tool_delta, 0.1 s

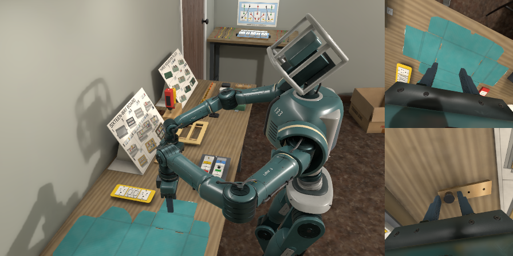R -114 1018 1312, 0 100 1, -91 0 41, 40. L -85 836 846, 1 100 1, -10 1 -99, 53. Base. Camera 1047, -1 53 85, 100 2 0

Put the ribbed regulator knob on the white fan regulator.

R500500500500500500470 L500500500500500500499 B500500500
